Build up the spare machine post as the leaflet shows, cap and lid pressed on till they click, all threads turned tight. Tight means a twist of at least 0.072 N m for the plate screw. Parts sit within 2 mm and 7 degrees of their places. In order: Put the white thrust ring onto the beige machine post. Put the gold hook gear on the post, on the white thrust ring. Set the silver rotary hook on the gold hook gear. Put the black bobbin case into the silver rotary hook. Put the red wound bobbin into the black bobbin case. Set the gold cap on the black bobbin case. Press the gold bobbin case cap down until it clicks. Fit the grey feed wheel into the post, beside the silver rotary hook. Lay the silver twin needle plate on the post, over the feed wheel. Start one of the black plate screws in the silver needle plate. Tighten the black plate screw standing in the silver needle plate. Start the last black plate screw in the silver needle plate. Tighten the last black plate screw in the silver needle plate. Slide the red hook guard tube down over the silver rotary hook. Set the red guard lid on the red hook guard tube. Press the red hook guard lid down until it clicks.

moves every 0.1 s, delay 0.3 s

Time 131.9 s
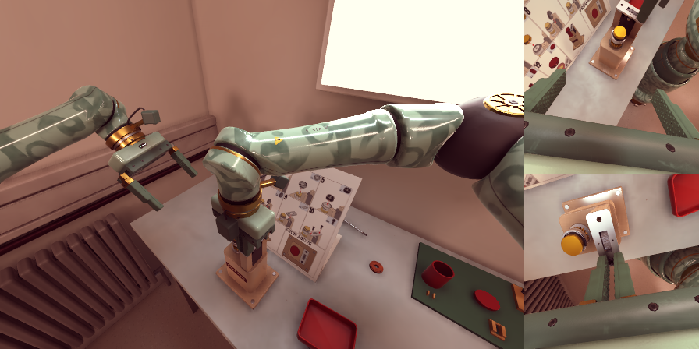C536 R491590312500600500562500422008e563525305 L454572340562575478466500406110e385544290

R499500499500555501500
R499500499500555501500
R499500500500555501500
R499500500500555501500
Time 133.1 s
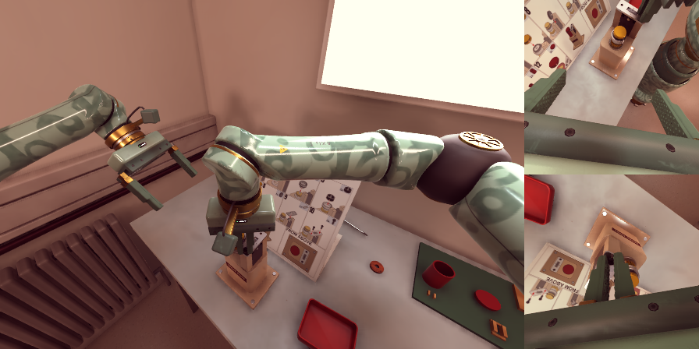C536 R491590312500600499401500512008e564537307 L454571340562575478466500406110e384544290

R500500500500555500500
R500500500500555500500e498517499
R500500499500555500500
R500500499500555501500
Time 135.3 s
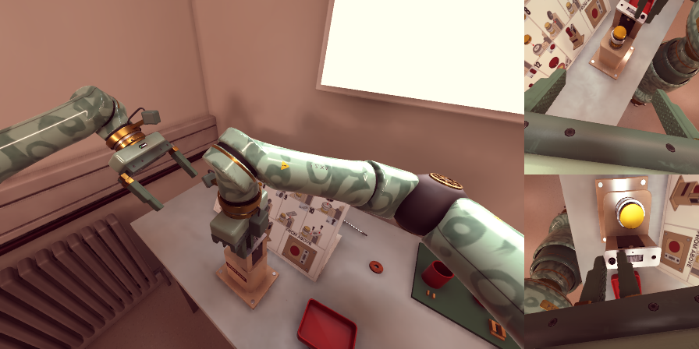C536 R491590312500600500532500595015e562549307 L454572340562575478466500406110e385544290

R500500499500445500500
R500499499500445500500
R500499499500445500500
R500499500500445500500
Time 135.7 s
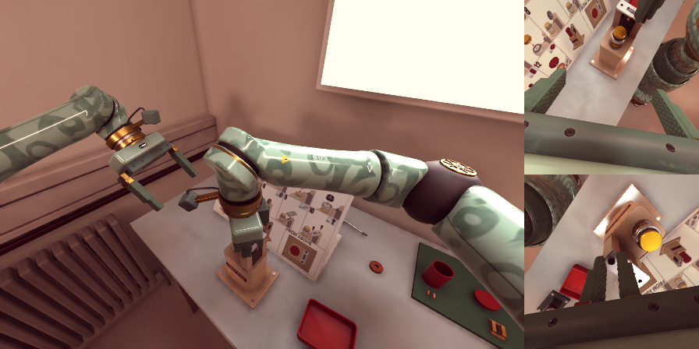C536 R491590312500600500456500590015e563543307 L454572340562575478466500406110e384544290

R500499500500445500500
R500499500500445500500
R500499499500445500500e501489499
R500499499500445500500
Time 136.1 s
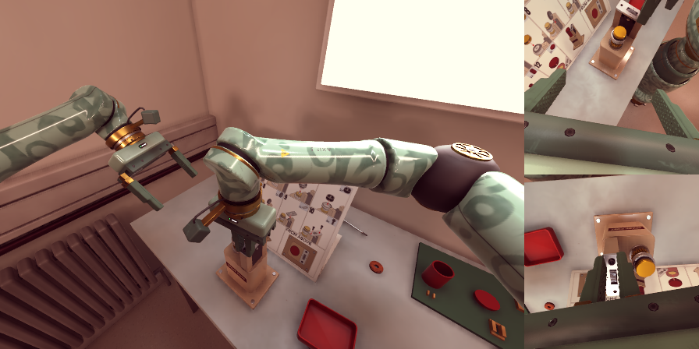C536 R491590312500600499405500532015e564537307 L454572340562575478466500406110e384544290

R500500499500445500500
R500499500501445500500
R500499500501445500500e500492499
R500499500500445500500
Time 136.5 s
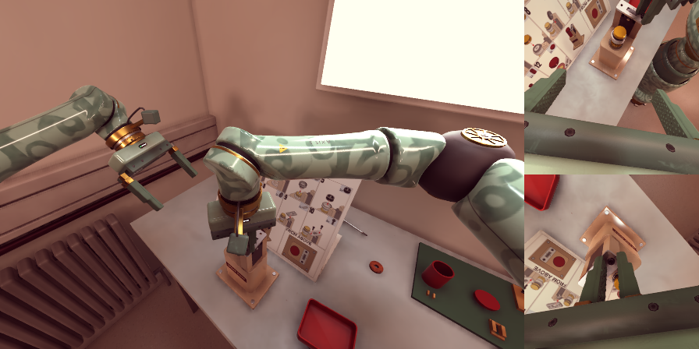C536 R491590312500600499411499455015e564532307 L454572340562575478466500406110e384544290

R500500499500445500500
R500499499500445500500
R501499499500445499500
R500499500500445500500
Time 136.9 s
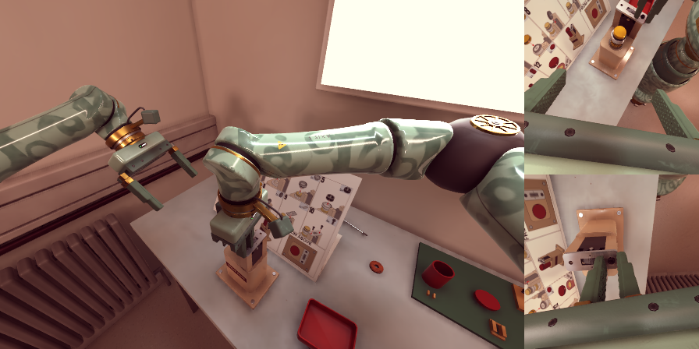C536 R491590312500600499469499405015e563528306 L454571340562575478466500406110e384544290

R500500500500445500500
R500499499500445500500
R500499499500445500500e500496499
R500499499500445500500
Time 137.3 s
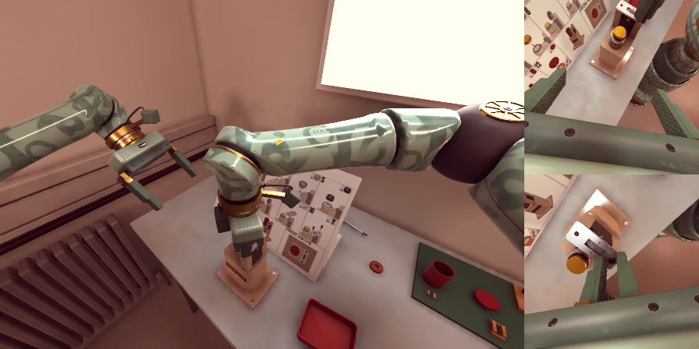C536 R491590312500600499546500411015e563524305 L454571340562575478466500406110e384544290

R500500500500445500500
R500500500501445500500
R501499500501445499500
R501499499500444499500
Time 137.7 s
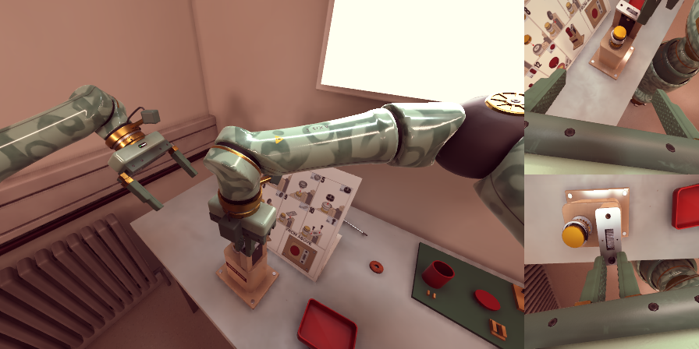C536 R491590312499600499595500470015e562522305 L454571340562575478466500406110e384544290

R500499499500456500500
R500500500500478500500
hold
hold
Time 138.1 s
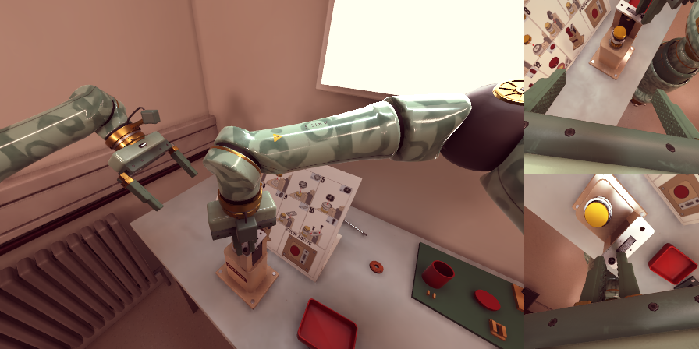C536 R491590312500600500589500546015e562520304 L454571340562575478466500406110e385544290

R500499499500500500500
hold
hold
R500500499500500500485
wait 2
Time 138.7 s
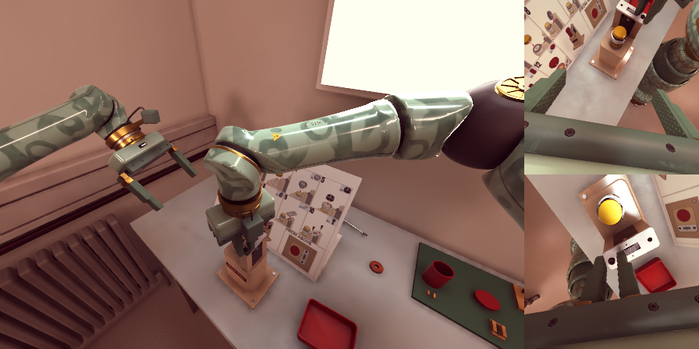C536 R491590312500600499583501555015e562519304 L454571340562575478466500406110e384544290

hold
R500500499500512500500
R500500499500533500500
R500500499500549500500
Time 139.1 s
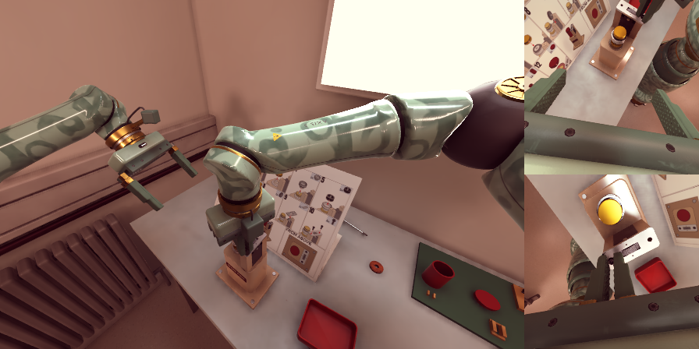C536 R491590312500600499583501555008e562519304 L454571340562575478466500406110e384544290

R500500499500555501500
R500500499500555501500e503511503
R500500499500555501500
R500500499499555501500
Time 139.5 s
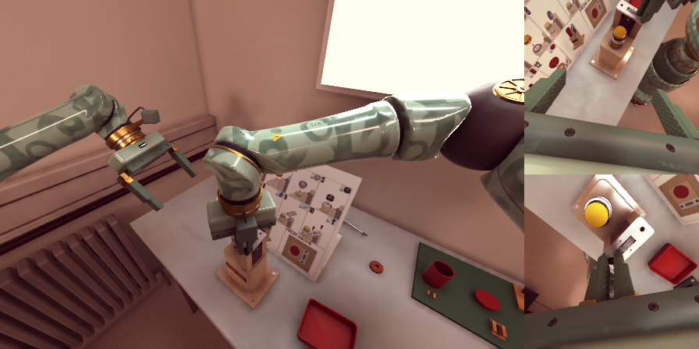C536 R491590312500600500600500509008e562521304 L454571340562575478466500406110e384544290

R500500499500555501500
R500500499500555500500
R500500499500555500500
R500500499500555500500
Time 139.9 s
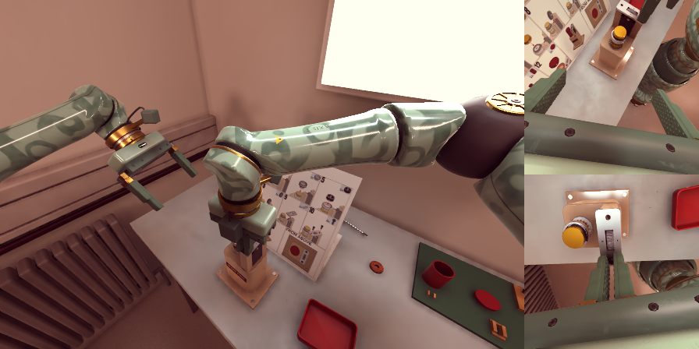C536 R491590312499600499576500436008e563524305 L454571340562575478466500406110e384544290

R500500499500555501500
R500500499500555501500
R500500499500555501500
R500500499500555500500
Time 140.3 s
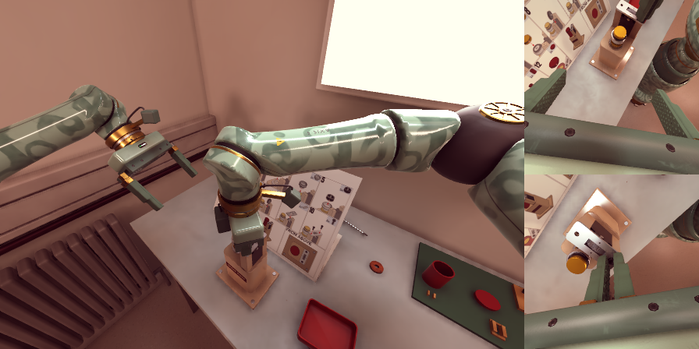C536 R491590312500600500518500402008e563526305 L454571340562575478466500406110e384544290

R500500500499556500500
R500500500499556500500
R500500500500555501500
R500500500501555500500e501516502
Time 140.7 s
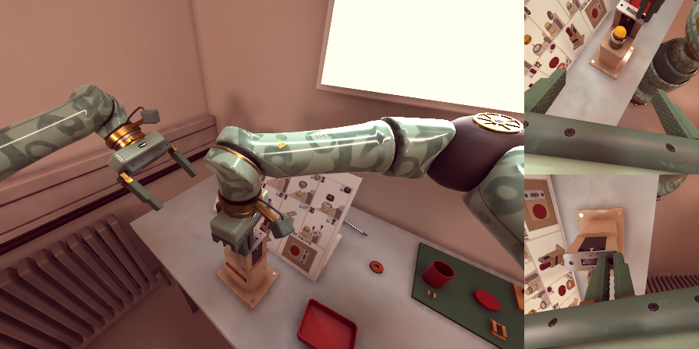C536 R491590312500600500435500424008e564531306 L454571340562575478466500406110e384544290

R500500500500555500500
R500500500500556500500
R500500500500555501500
R500500499500555500500
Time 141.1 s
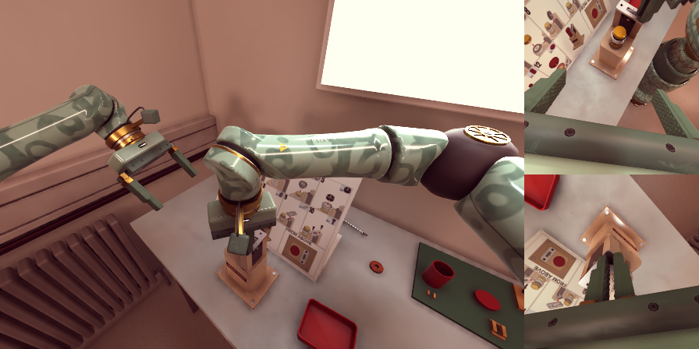C536 R491589312500600500400500493008e564536307 L454571340562575478466500406110e384544290

R500500499500555500500
R500500499500555500500
R500500499500555500500
R500500499500555501500
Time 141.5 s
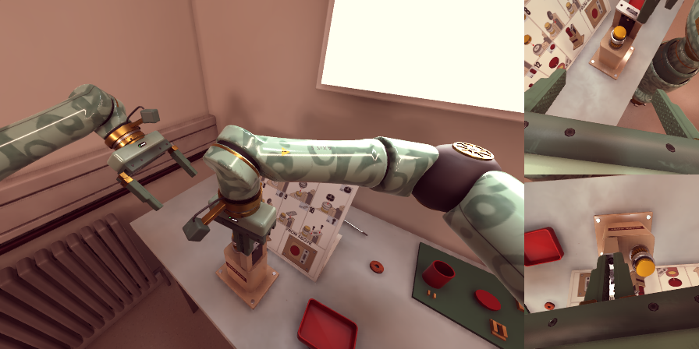C536 R491589312500600499419500558008e564540307 L454571339562575478466500406110e384544290

R500500499500555501500
R500500499500555500500
R500500499500555500500
R500500499500543500500
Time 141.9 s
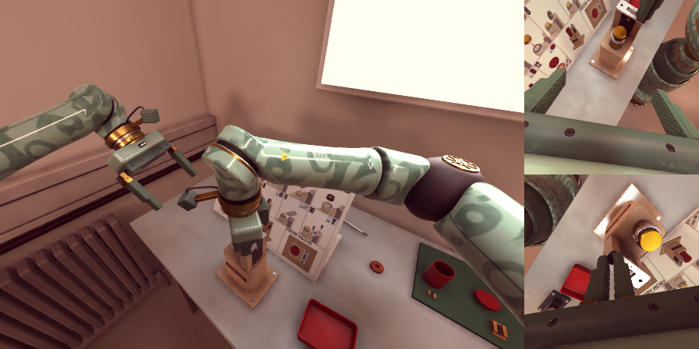C536 R491589312500600500494500600008e563547307 L454571339562575478466500406110e384544290

R500500499500522501500
hold
hold
R500500499499500500510
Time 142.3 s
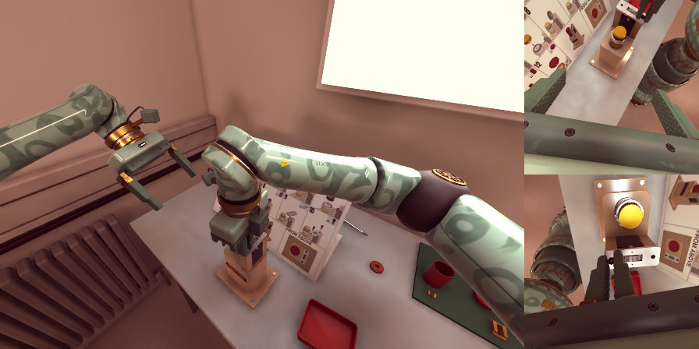C536 R491589312500600500557500582008e562551307 L454571339562575478466500406110e384544290

R500500499500500500507
R500500499500500500500
hold
R500500500500496500500
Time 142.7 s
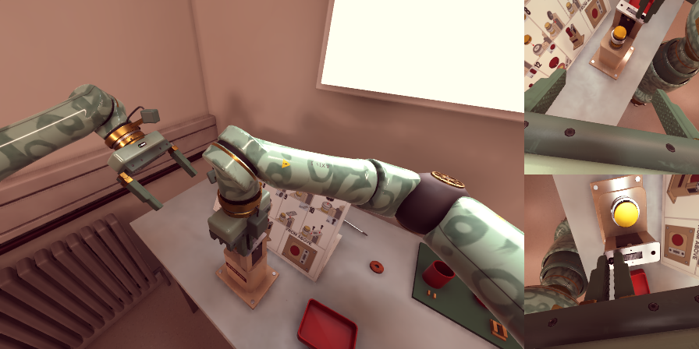C536 R491589312500600499559501581016e562551307 L454571339562575478466500406110e384544290

R500500500500477500500
R500499500500456500500e502490500
R501499499500445500500
R501499499500443500500
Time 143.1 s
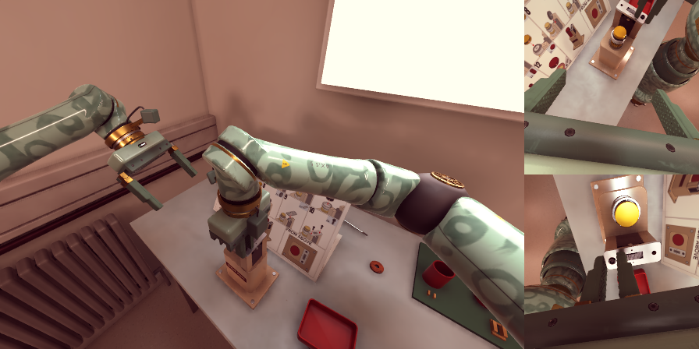C536 R491590312500600500555501584015e562550307 L454571339562575478466500406110e384544290

R500500499500442500500
R500499500500442500500
R500499500500443500500
R500499500501443500500
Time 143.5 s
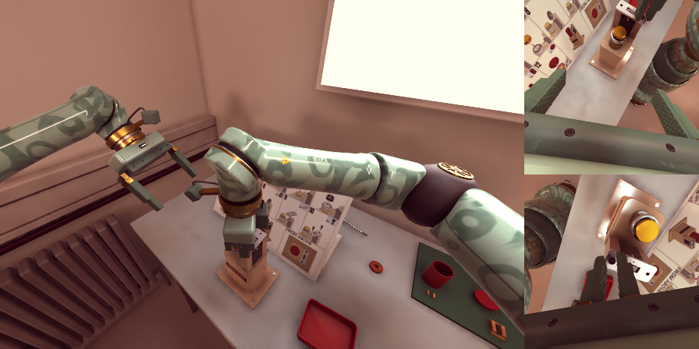C536 R491590312500600499481501598015e563545307 L454572340562575478466500406110e384544290

R500499499501442500500e500489500
R500499499500442500500
R500499500500442500500
R500499500500442500500
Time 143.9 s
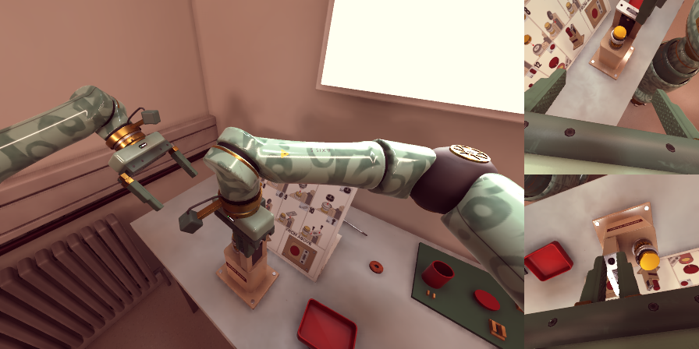C536 R491590312500600499421500561015e564539307 L454572340562575478466500406110e384544290

R500499499500442500500
R500499499500443500500
R500499499500443500500
R500499499500442500500
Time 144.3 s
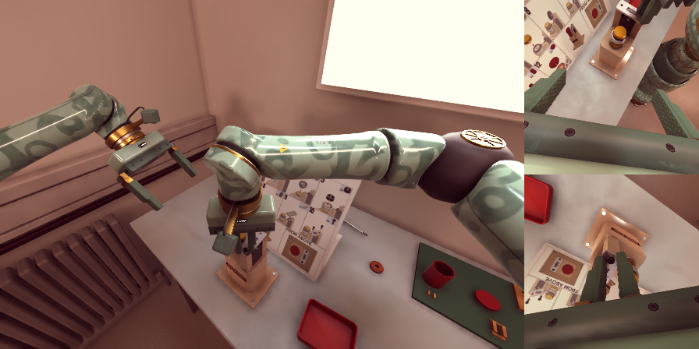C536 R491590312500600499404499472015e564533307 L454571340562575478466500406110e384544290

R501500500500442500500
R500499500501442500500e498494499
R500500500501443500500
R500499499500443500500
